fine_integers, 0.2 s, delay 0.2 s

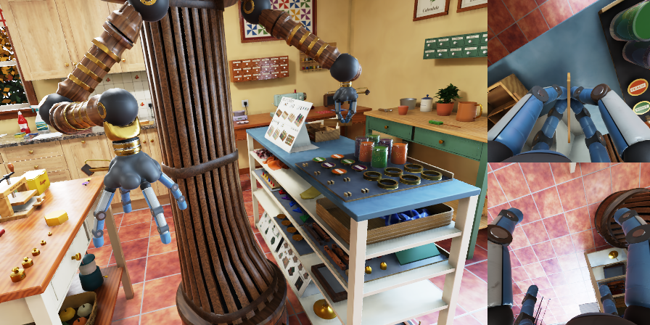R 376 -507 155, 0 0 -100, 0 100 0, 195, tips 0 -110 179, 109 0 179, 0 109 179, -109 0 179. L 231 739 159, 0 -1 -100, 98 -19 0, 7, tips 0 14 178, 13 -1 179, 1 -13 179, -13 1 178. Base. Camera 1030 -733 505, -71 62 -33, 68 73 -9
37596,-50699,15451,2,-31404,-37,19540,0,-10960,17892,10939,3,17899,-4,10941,17898,-10939,1,17899,23056,73875,15940,24167,19957,-182,724,0,1399,17847,1260,-73,17879,64,-1286,17852,-1347,80,17794,0,0,0

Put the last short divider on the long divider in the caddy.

37570,-50664,15476,4,-31395,-10,19540,0,-10955,17894,10935,3,17900,-4,10935,17900,-10935,1,17900,13845,81083,14873,21965,22497,-51,0,100,703,17490,55,514,17175,-164,-180,17247,-446,-504,17293,5,-10,-2
